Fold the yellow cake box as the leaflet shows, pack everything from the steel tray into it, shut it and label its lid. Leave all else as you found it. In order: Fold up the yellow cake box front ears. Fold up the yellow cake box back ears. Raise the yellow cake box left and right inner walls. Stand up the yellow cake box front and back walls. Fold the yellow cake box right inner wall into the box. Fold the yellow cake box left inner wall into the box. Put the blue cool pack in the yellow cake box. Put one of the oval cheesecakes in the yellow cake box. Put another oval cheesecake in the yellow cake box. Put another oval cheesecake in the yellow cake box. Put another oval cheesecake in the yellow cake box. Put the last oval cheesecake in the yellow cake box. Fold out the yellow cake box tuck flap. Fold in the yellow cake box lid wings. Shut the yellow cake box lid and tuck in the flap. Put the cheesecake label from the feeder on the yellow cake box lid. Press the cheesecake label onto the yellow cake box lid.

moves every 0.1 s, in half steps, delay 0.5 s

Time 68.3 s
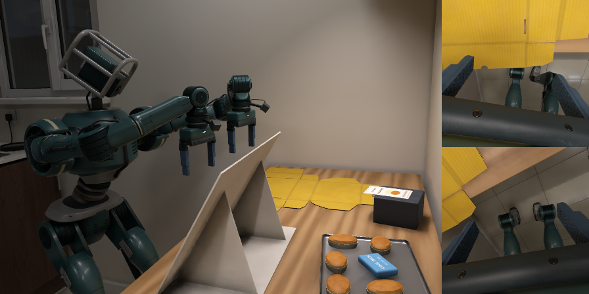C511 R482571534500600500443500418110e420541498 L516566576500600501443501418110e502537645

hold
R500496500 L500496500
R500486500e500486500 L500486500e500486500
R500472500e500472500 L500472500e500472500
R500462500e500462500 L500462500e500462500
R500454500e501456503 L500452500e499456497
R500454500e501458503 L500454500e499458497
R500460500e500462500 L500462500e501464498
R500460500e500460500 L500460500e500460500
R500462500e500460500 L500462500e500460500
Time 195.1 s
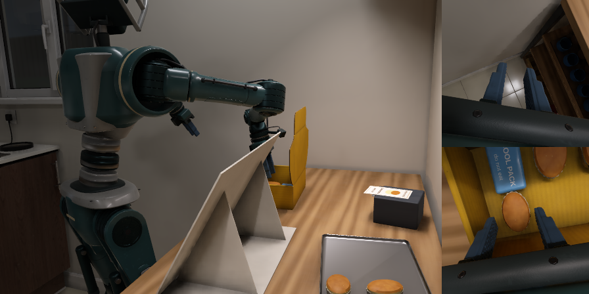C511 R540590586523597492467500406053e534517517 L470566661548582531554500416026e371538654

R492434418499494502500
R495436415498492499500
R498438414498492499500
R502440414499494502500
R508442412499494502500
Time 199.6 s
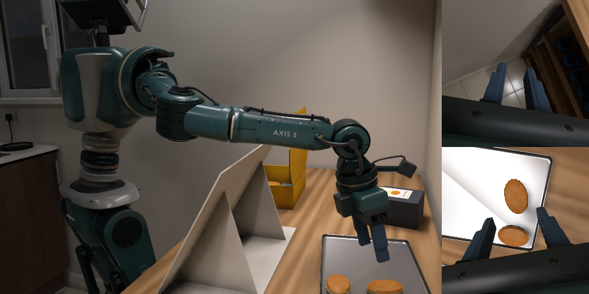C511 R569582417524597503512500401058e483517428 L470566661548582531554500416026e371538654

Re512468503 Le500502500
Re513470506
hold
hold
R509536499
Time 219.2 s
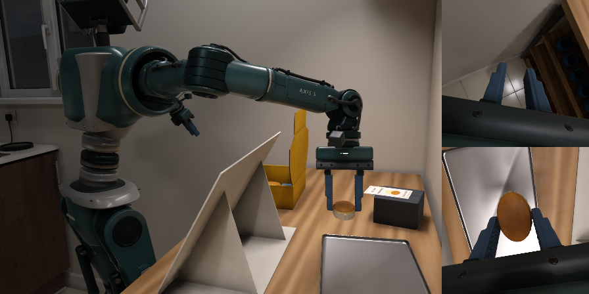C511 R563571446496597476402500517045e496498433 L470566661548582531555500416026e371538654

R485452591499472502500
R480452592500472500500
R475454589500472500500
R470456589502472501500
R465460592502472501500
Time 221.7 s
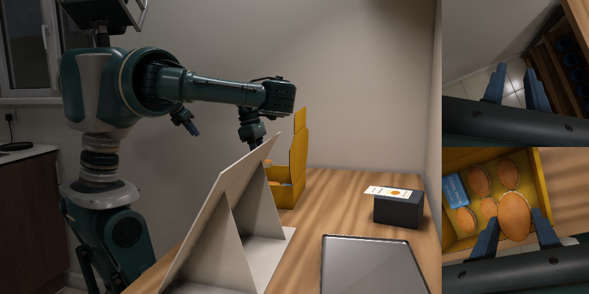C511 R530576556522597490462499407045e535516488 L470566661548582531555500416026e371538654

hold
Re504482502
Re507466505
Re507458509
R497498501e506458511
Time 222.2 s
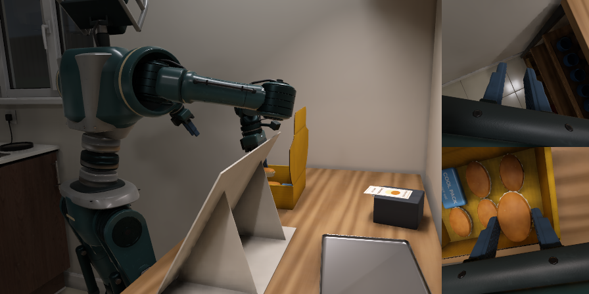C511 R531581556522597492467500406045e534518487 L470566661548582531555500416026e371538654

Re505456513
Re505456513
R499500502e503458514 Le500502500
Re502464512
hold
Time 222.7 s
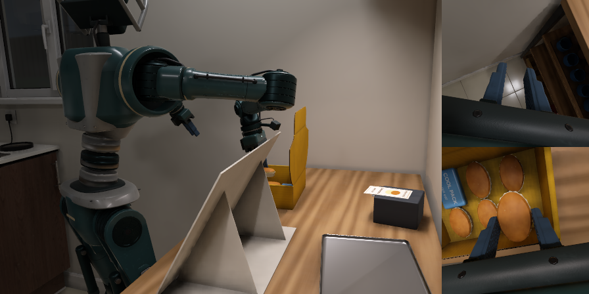C511 R532581556523597492467500406045e535512488 L470566661548582531555500416026e371538654

hold
R496538498
R492574499
R492582499e502532525
R494572499
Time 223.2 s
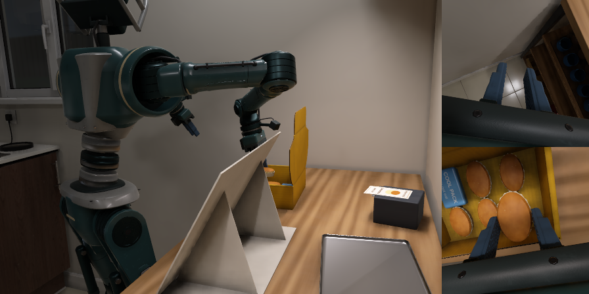C511 R531581556523597492467500406045e536500492 L470566661548582531555500416026e371538654

R496552498
R497534497
R503518497
R508508497500500500508
R508502497
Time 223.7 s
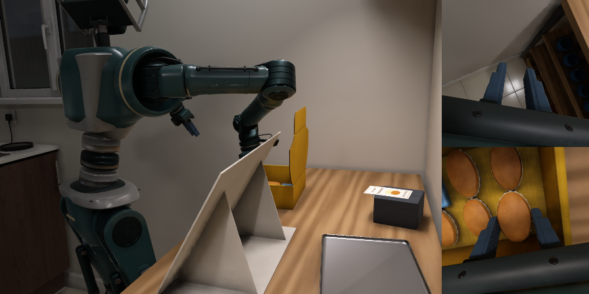C511 R530595556523597491467499406045e537505496 L470566661548582531555500416026e371538654

hold
R500500500
hold
hold
R499464502
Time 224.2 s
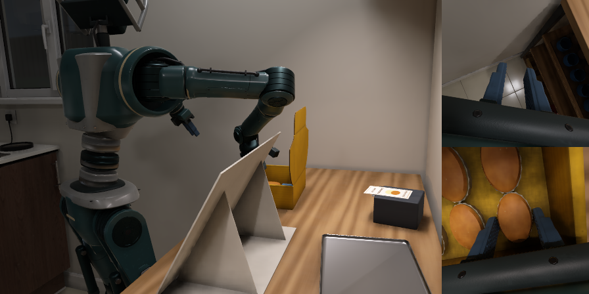C511 R531602555523597491467499406053e536510498 L470566661548582531554500416026e371538654

R498428504
R500414504e500456480 Le500500500
R500418504e498456484 Le500500500
R488420512e499462497
R469426521e499468513 Le501504498
R447440532e501472533
R432452541e500478555
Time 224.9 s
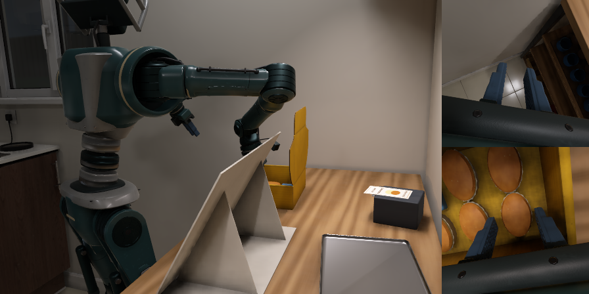C511 R531594555523597492467500406053e536506495 L470566661548582531554500416026e371538654

R426460544e499480569
R430468542e496480566
R457482525501502503500
R485494509
hold
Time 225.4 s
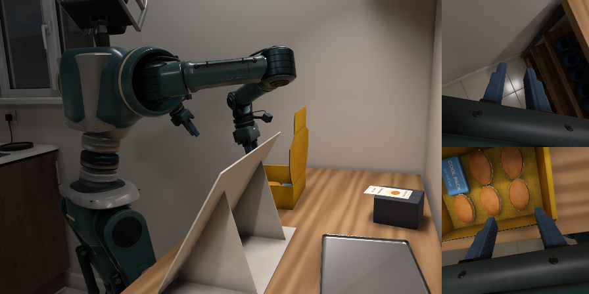C511 R524574560523597492467500406053e536497497 L470566661548582531554500416026e371539654

hold
hold
hold
B500500499
B500501498
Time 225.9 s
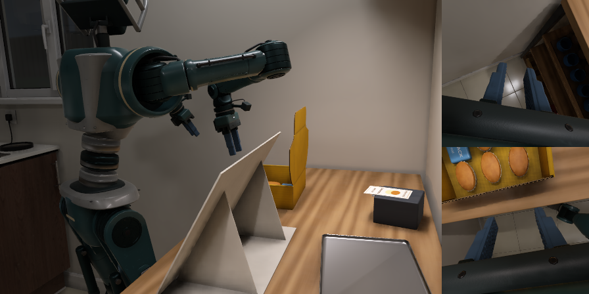C511 R510566568522597492466500406053e535493510 L470566661548582531555500416026e371539654

B500501496
B500501493
B500502490
B499503489
B499503487
B499503486
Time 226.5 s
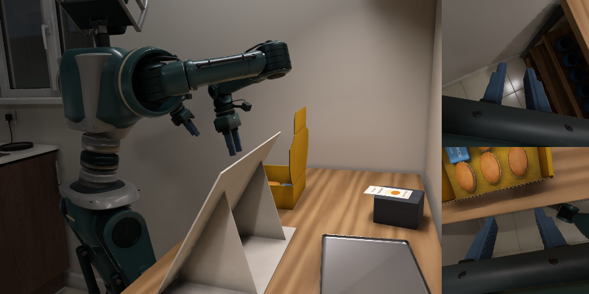C511 R510567568522597492466500406053e535493510 L470566661548582531554500416026e371539654

B499503485
B499503484
B500504483
B500504483
R500500500 B499504484
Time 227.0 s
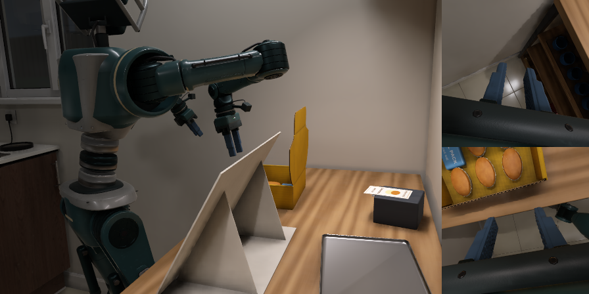C511 R510567564522597491462500408053e533493506 L474566659549582529551500414026e375539656

B499503485
B499503485
B500503486
B500503488
B500502490
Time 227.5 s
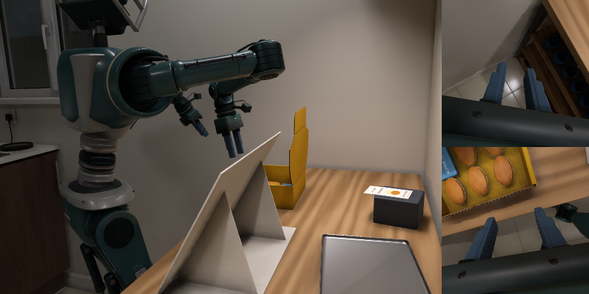C511 R511567559521597489456500410053e530493499 L480566656551582526545500411026e381539660

B499501492
B499501495
B500501497
B500501498
B500502493
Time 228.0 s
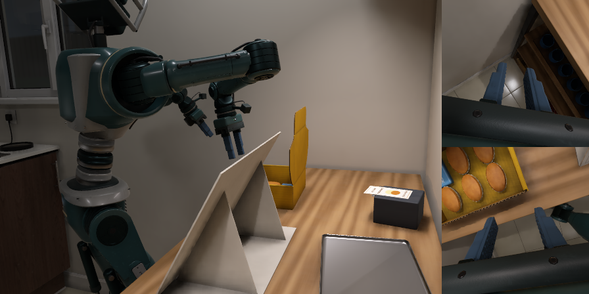C511 R511567555520597488451500413053e526493494 L485566654552582523540500408026e387539662

B499503483
B499506472
B499508463
B498510454
B498512446
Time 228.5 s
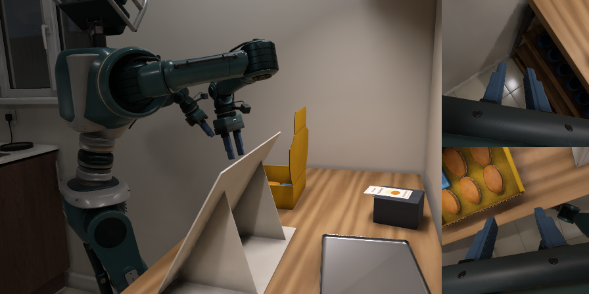C511 R510567554520597488450500413053e525493492 L487566653553582522539500408026e389539663

B498514438
B498515432
B498516427
B497517424
B497517423
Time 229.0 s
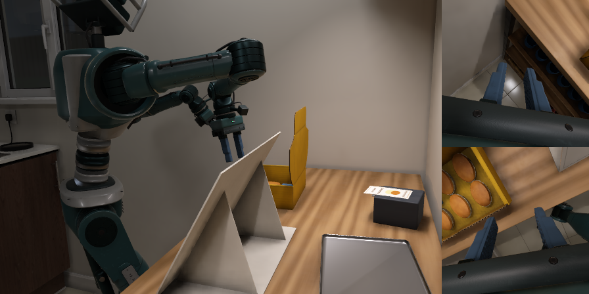C511 R509567543518597485439500421053e516493481 L499566644555582515526500403026e401539667

B498517422
B498517423
B498516425
B498516429
B498515434
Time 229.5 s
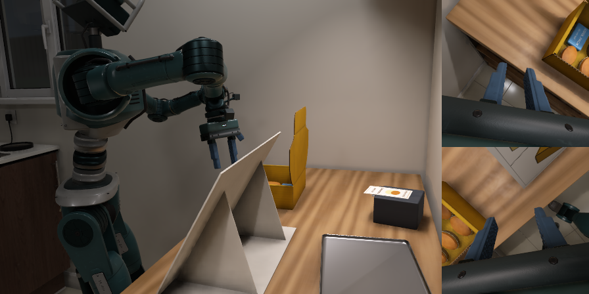C511 R501567522514597481419500441053e492493461 L519566622557582499499500400026e430539671

B498513441
B498511448
B498509456
B499507466
B499505476
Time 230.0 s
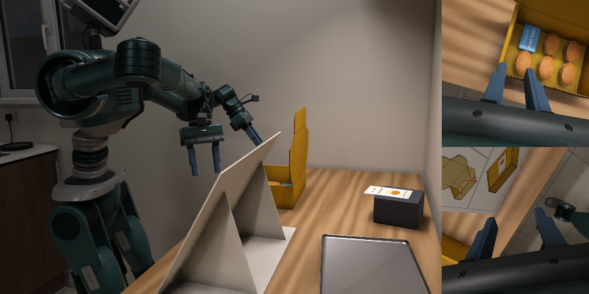C511 R487567503508597478406500466053e461493448 L533566594555582483470500405026e462539666

B499503487
hold
hold
hold
hold
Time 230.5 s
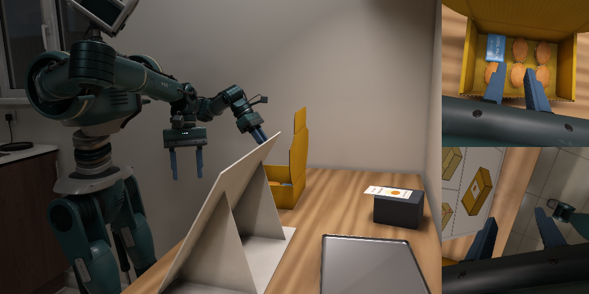C511 R476567494504597477402500483053e439493444 L537566576551582474454500411026e481539658

hold
R516470513498486499477 L494480504507514499512
R533446530495470496500 L489458506517528496500
R549460547493464495500 L496450509519532495500
R560490558495466496500 L506452507519532497500
R566508563495466496500 L517454507520532498500
